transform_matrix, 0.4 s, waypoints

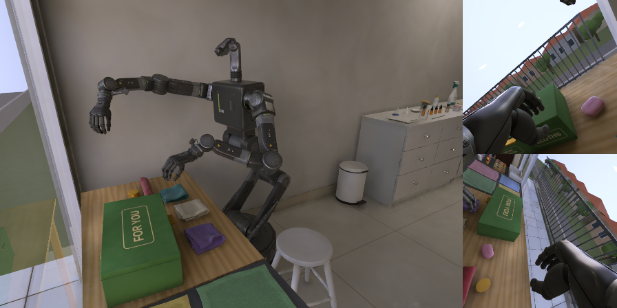R 693 -133 1073, 0 0 -100, 68 74 0, 28, tips 15 26 124, 21 68 126, 4 68 125, -13 69 122, -28 71 109. L 532 197 897, 43 -4 -90, -90 8 -43, 29, tips 15 -25 124, 21 -69 125, 4 -69 125, -13 -70 122, -28 -72 109. Base. Camera 978 1249 1419, -56 -75 -35, -80 60 -1
right matrix: -0.736 0.677 -0.004 0.693 0.677 0.736 0.000 -0.133 0.003 -0.002 -1.000 1.073; gripper: 0.028; thumb: 0.015 0.026 0.124; index: 0.021 0.068 0.126; middle: 0.004 0.068 0.125; ring: -0.013 0.069 0.122; little: -0.028 0.071 0.109
left matrix: -0.095 -0.899 0.428 0.532 -0.995 0.085 -0.044 0.197 0.003 -0.430 -0.903 0.897; gripper: 0.029; thumb: 0.015 -0.025 0.124; index: 0.021 -0.069 0.125; middle: 0.004 -0.069 0.125; ring: -0.013 -0.070 0.122; little: -0.028 -0.072 0.109
base: 0.000 0.000 0.000

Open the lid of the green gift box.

right matrix: -0.736 0.677 -0.005 0.693 0.677 0.736 0.002 -0.132 0.005 -0.002 -1.000 1.073; thumb: 0.015 0.025 0.124
left matrix: -0.111 -0.701 0.704 0.550 -0.994 0.076 -0.081 0.349 0.003 -0.709 -0.705 0.874; little: -0.028 -0.071 0.109
